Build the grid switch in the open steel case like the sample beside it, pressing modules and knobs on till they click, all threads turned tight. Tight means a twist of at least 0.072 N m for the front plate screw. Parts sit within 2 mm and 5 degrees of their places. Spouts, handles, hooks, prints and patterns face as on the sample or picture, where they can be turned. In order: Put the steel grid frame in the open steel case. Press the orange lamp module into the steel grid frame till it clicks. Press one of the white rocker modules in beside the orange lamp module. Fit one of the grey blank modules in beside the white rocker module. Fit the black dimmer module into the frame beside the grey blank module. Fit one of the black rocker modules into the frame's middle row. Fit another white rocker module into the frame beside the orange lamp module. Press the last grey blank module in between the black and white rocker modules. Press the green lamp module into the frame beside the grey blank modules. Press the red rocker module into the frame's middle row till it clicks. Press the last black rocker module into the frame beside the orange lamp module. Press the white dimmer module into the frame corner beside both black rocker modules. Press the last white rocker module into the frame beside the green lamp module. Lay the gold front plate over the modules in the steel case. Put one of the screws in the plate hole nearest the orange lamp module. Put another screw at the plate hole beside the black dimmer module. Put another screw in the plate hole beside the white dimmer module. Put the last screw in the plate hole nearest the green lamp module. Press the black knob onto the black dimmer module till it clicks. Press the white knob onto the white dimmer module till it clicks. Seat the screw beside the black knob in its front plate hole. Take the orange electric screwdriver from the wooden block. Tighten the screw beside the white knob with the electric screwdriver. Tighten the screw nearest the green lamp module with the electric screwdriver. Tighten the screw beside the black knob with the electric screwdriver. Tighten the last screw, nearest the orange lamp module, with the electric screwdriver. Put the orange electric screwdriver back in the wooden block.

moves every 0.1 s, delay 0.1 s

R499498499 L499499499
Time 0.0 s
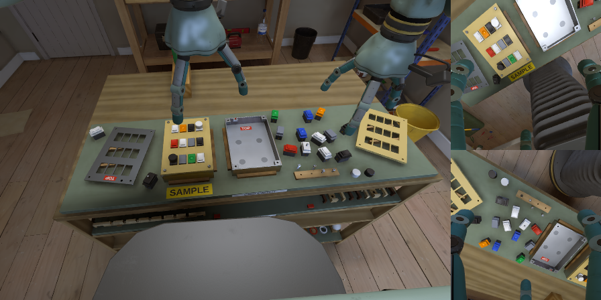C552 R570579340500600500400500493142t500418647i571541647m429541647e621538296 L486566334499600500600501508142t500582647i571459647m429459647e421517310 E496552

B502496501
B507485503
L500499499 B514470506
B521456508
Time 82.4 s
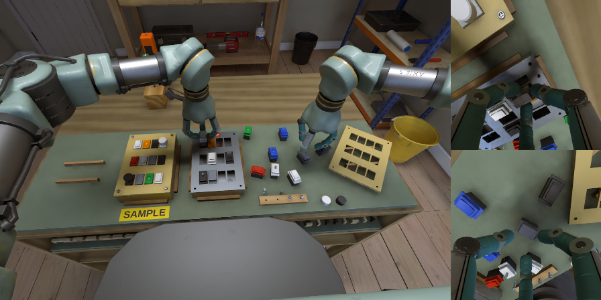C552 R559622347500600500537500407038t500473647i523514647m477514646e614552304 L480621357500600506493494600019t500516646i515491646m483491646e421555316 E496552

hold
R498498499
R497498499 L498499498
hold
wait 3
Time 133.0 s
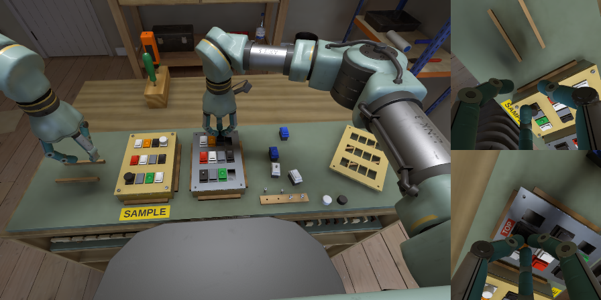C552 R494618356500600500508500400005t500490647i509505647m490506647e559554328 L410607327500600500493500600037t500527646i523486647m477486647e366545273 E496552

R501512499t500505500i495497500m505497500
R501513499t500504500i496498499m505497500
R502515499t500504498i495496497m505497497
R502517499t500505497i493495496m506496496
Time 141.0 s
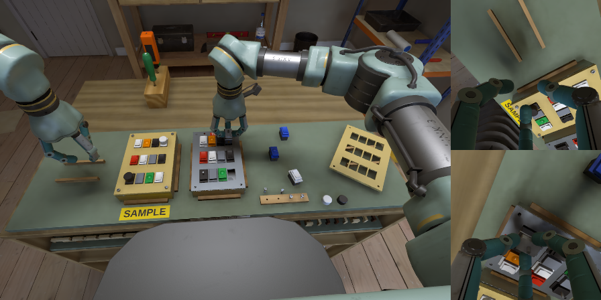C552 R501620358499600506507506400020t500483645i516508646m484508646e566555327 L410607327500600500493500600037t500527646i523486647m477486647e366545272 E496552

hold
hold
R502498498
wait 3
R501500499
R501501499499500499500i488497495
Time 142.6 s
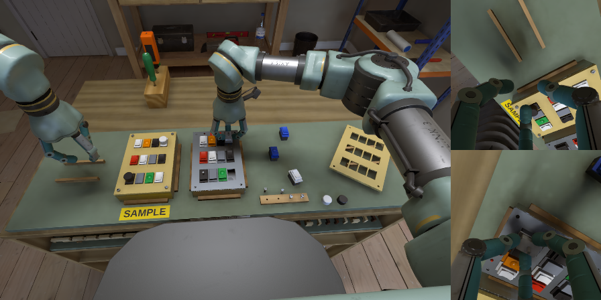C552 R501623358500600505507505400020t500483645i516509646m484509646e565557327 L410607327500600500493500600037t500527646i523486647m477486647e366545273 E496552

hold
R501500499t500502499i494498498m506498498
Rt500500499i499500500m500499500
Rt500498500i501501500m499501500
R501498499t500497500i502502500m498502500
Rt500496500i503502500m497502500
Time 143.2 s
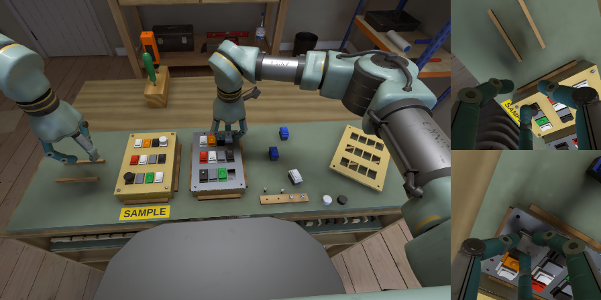C552 R501623358500600505507505400022t500481645i517509646m483509646e565557327 L410607327500600500493500600037t500527646i523486647m477487647e366545273 E496552

Rt500497500m497502500
Rt500499500m497502500
R501497498
R501492498
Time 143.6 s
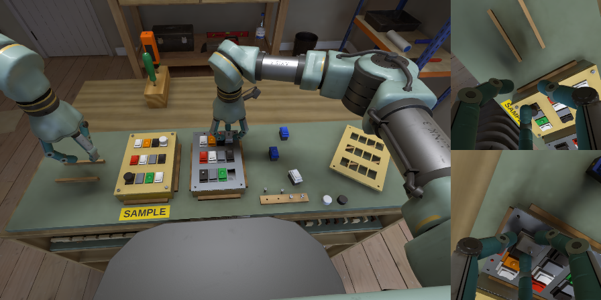C552 R501623358500600505507505400029t500478645i520511647m480511646e565557327 L410607327500600500493500600037t500527646i523486647m477486647e366545272 E496552

R501487499i501501500
R501483499t500498501
R501482499t500501501i496498500m502499501
R501486499497500500500t500503501m503499501
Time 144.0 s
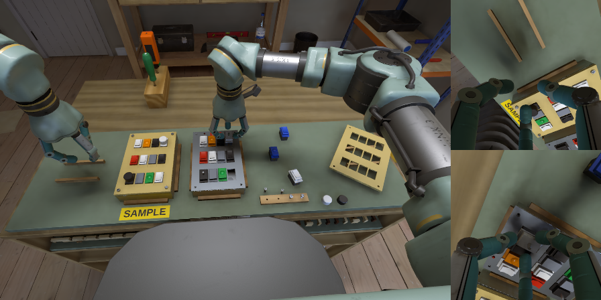C552 R501620358500600505507505400031t500477646i520512647m479511646e565554327 L410607327500600500493500600037t500527646i523486647m477486647e366545272 E496552

R501490499495500500500m504499501
R501495498495500500500t500504500i496498500m505498500
R501497497t500505500i496498500m505497500
R502498496t500505500i496498500m505497500
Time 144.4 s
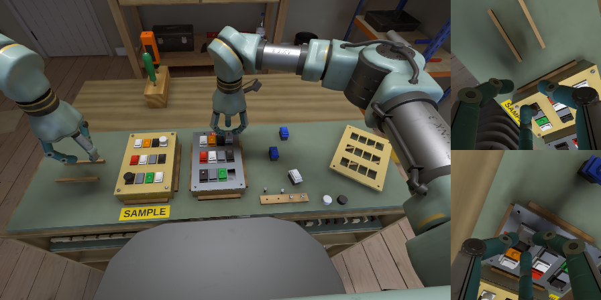C552 R501617358500600501507501400021t500482646i515509647m483510647e565553327 L410607327500600500493500600037t500527646i523486647m477487647e366545273 E496552

Rt500505500i495497500m505497500
R502499496t500505500i496497500m505497500
R501501498t500505500i495497500m505497500
R501505498t500505500i495497500m505497500
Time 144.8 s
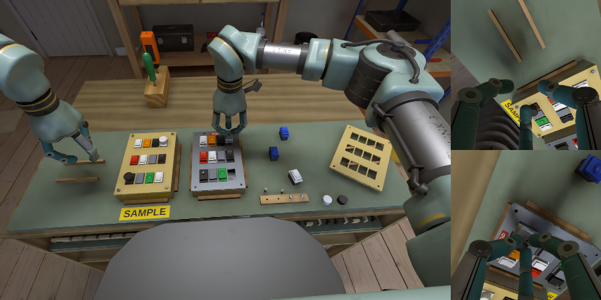C552 R501617357500600500507500400010t500488647i511506647m488507647e565553327 L410607327500600500493500600037t500527646i523486647m477487647e366545272 E496552

R501509499t500505500i495497500m505497500
R501512499t500505500i495497499m505497499
R501513499t500503499i496498498m505497498
R501514499t500504497i493496495m507496495
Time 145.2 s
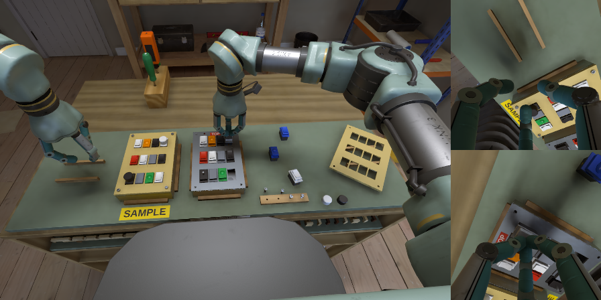C552 R501619357500600500507500400000t500493647i506503647m493504648e565555327 L410607327500600500493500600037t500527646i523486647m477486647e366545273 E496552

R501516499t500505497i492496495m508495495
R501518499
R501517499m507496496
R502517498499500500500i493497497
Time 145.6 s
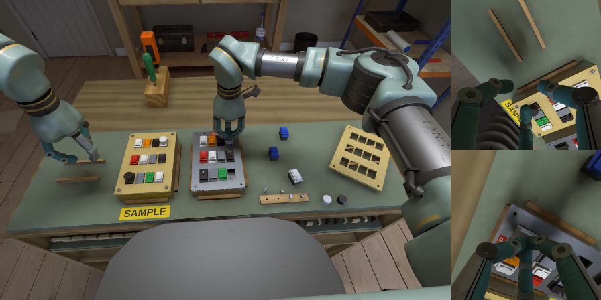C552 R500622358500600501507501400000t500493646i505503646m493503647e564557327 L410607327500600500493500600037t500527646i523486647m477486647e366545273 E496552

hold
hold
hold
hold
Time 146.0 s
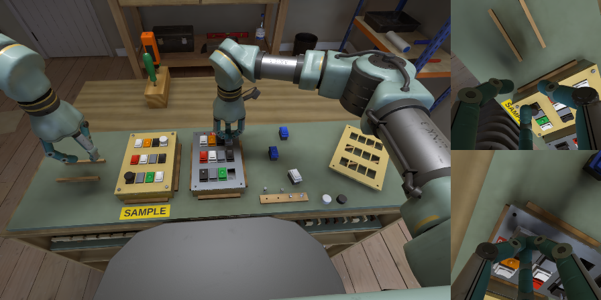C552 R501623358500600500507500400000t500493646i506504646m494504646e564558328 L410607328500600500493500600037t500527646i523486647m477486647e366545274 E496552

hold
R502502498
R502494498t500504498i494497497m506497497
R502487499t500501499i498499499m502499499
R503481498t500499500i501501500m499500500
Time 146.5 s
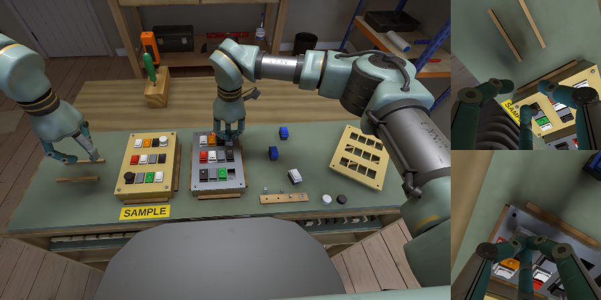C552 R501623357500600500507500400000t500493646i506503646m494504646e564557327 L410607327500600500493500600037t500527646i523486647m477486647e366545273 E496552

R512478492500499500500t500497500i503502500m498501500
R523480484500497500500t500491500i508505500m492505500
R540486474500495500500t500483500i515508500m486509500
R553493467500493500500t500483501i515508501m485509501
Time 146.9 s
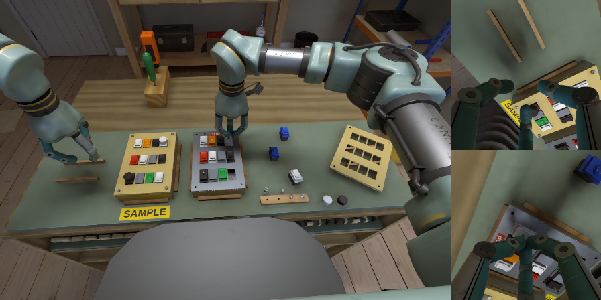C552 R504617355500600500508500400009t500487646i510506646m490506646e571553326 L411607327500600500493500600037t500527646i523486647m477486647e366545272 E496552

R562497462500491500500
R565499460500491500500i505503500m495503500
R566499458500490500500t500499500
R566499458500491500500
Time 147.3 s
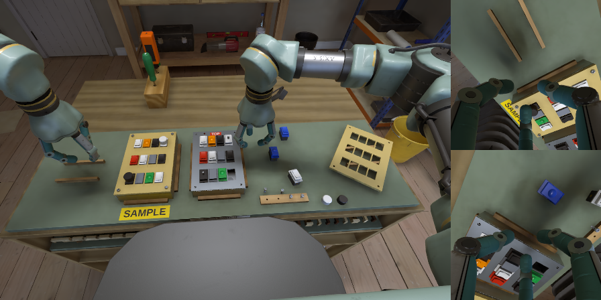C552 R522616344500600500517500401037t500473647i523513647m477513647e591552319 L410607327500600500493500600037t500527646i523486647m477486647e365545272 E496552

R566499459499491500500
R562501461499491500500
R550508468499493500500
R535514477
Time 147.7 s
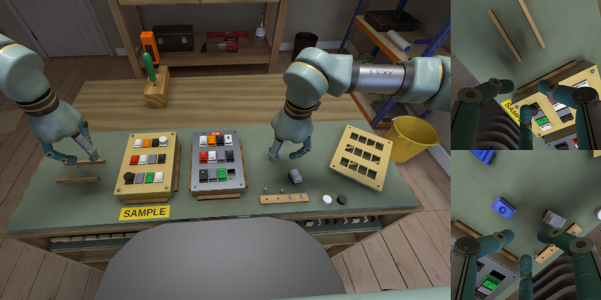C552 R539616334500600500525500403038t500473647i523513646m477514646e606551311 L410607327500600500493500600037t500527646i523486647m477486647e365545273 E496552

R519514487
R509509494500499499500
hold
hold
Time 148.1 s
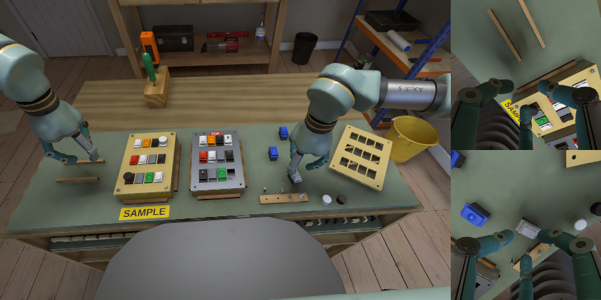C552 R548620329500600500529500404038t500473647i523513646m477514646e614553305 L410607327500600500493500600037t500527646i523486647m477486647e365545273 E496552

hold
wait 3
R499499500
hold
hold
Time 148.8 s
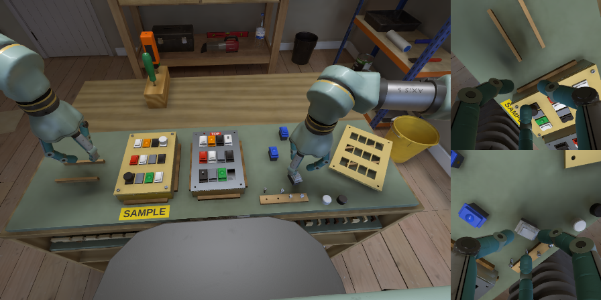C552 R548621328500600500529500404038t500473647i523513646m477514646e614553305 L410607327500600500493500600037t500527646i523486647m477486647e365545273 E496552

hold
hold
R501508498
R501517498
R501523498
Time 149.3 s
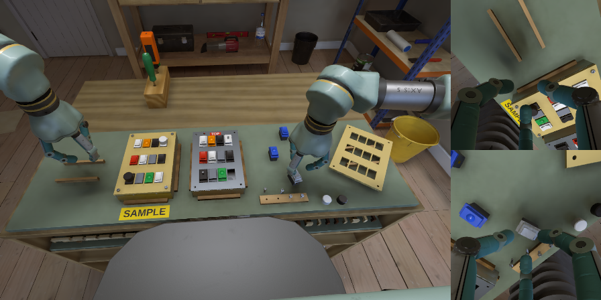C552 R548622329500600500529500404038t500473647i523513646m477514646e614554305 L410607327500600500493500600037t500527646i523486647m477486647e365545273 E496552

R501523499
R501520499
R501517499
hold
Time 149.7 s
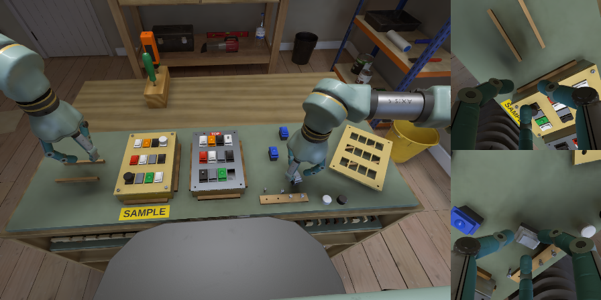C552 R548629328500600500529500404038t500473647i523513646m477514646e613558305 L410607327500600500493500600037t500527646i523486647m477486647e365545273 E496552

hold
hold
Rt500505500i497498500m503498500
Ri496498500m504498500
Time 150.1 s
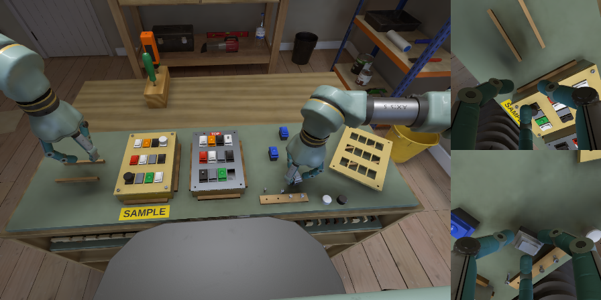C552 R548631328500600500529500404038t500473647i523513646m477514646e613559305 L410607327500600500493500600037t500527646i523486647m477486647e365545273 E496552

Rt500506500i496498500m504498500
Rt500505500i496498500m504497500
Ri496498500m504497500
Rt500502499i498499499m502499499
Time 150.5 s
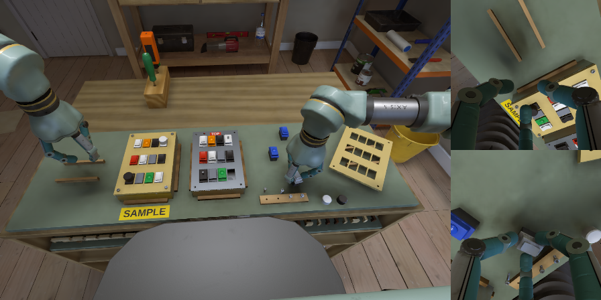C552 R548631328500600500529500404025t500481647i519511647m482511647e613559305 L410607327500600500493500600037t500527646i523486647m477486647e365545273 E496552

Rt500505497i494496497m506497497
Rt500508496i490494495m510495495
Rt500508497i489494495m510494495
Rt500506498
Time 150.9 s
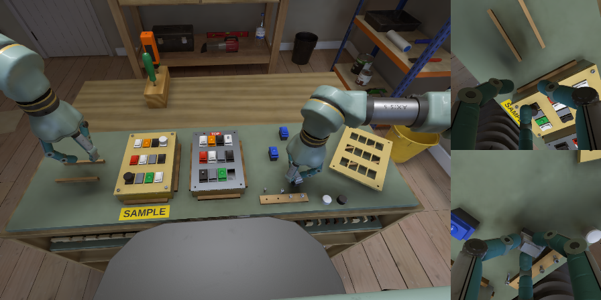C552 R548631328500600500529500404019t500485645i517508646m484509645e613559305 L410607327500600500493500600037t500527646i523486647m477486647e365545273 E496552

R500497499i490496496
R500487499m510496496
R500475499
R499460499
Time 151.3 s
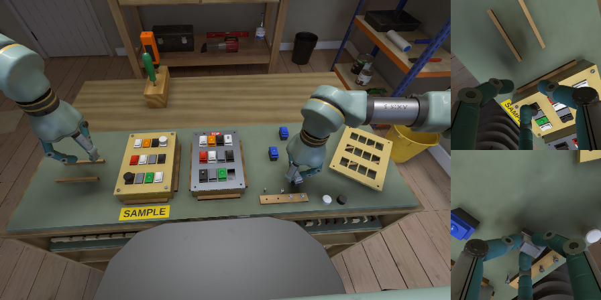C552 R548630328500600500529500404019t500485645i516508646m484508645e613558305 L410607327500600500493500600037t500527646i523486647m477487647e365545273 E496552

R495452499
R481455498500502500500
R464464498501505500500
R447478498501508500500
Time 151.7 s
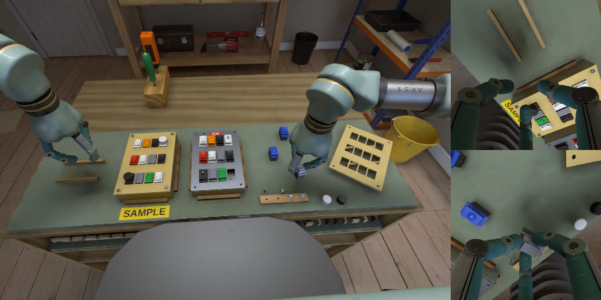C552 R546617328500600501529500404019t500485645i516509646m484509646e611551307 L410607327500600500493500600037t500527646i523486647m477486647e365545273 E496552

R436489498502509501500
R430495498502510501500
R429498497503510501500
R430499497503510501500
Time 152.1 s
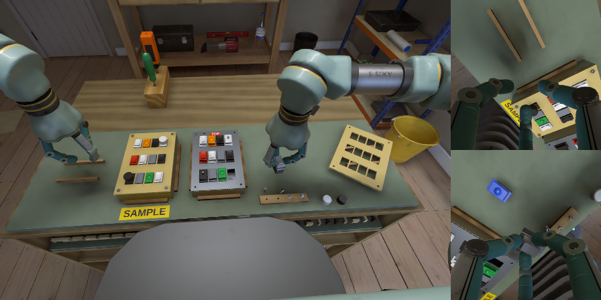C552 R527613328500600502519502402019t500485645i516509646m484509646e594551318 L410607327500600500493500600037t500527646i523486647m477486647e365545273 E496552

R434500497503510501500
R445505497502508501500
R458511498502507501500
R475517498
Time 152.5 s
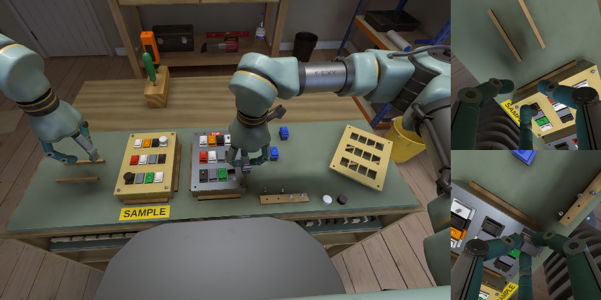C552 R508614327500600505510505401019t500485645i516509646m484509646e576554325 L410607327500600500493500600037t500527646i523486647m477486647e366545273 E496552

R488520499
R496516499m511497496
hold
hold
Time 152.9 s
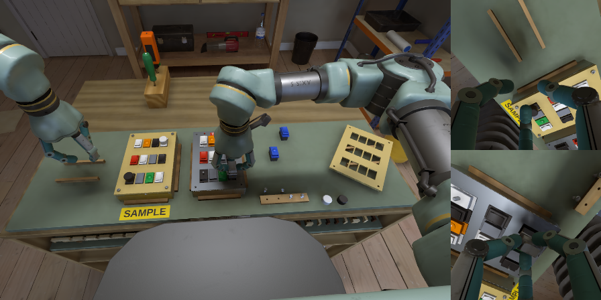C552 R503619327500600506507506400019t500485645i516509646m484509646e573557325 L410607327500600500493500600037t500527646i523486647m477486647e366545273 E496552

hold
hold
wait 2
R502499499i489497495m510496495
hold
